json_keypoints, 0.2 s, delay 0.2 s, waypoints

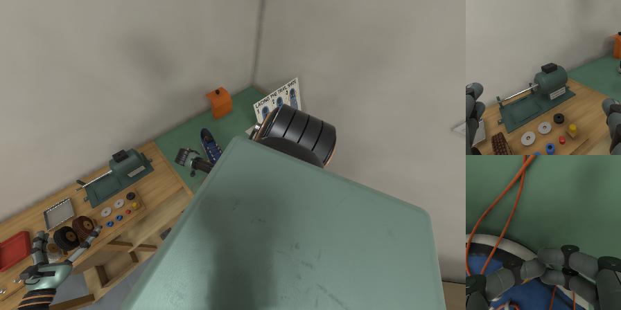R 444 -388 841, -2 -42 -91, 96 25 -14, 0, tips 0 -7 129, 12 3 130, -12 4 131. L 588 134 1075, 62 -76 -19, -78 -59 -20, 126, tips 0 75 145, 12 -74 147, -12 -74 147. Base. Head -62 57. Camera 86 -62 1649, 25 -48 -84, -89 -46 0
{"right": {"points": [447.4, -337.0, 949.3, 434.9, -390.1, 842.0, 454.1, -385.2, 839.2], "thumb": [0.0, -6.6, 129.1], "index": [11.5, 2.8, 129.8], "middle": [-11.5, 3.7, 130.6]}, "left": {"points": [514.3, 225.4, 1098.0, 531.1, 91.2, 1060.0, 645.8, 176.7, 1089.8], "thumb": [0.0, 75.1, 145.4], "index": [11.5, -74.1, 146.5], "middle": [-11.5, -74.1, 146.5]}, "base": [0.0, 0.0, 0.000], "head": [-1.089, 0.998]}

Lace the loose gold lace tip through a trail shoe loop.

{"right": {"points": [461.5, -318.8, 944.6, 448.3, -350.7, 829.2, 467.7, -345.1, 827.2], "thumb": [0.0, -3.9, 127.2], "index": [11.5, 2.0, 129.4], "middle": [-11.5, 1.1, 129.3]}, "left": {"points": [514.0, 224.8, 1098.1, 530.9, 90.5, 1060.2, 645.6, 176.0, 1090.1]}, "base": [0.1, 0.0, 0.000], "head": [-1.087, 0.999]}
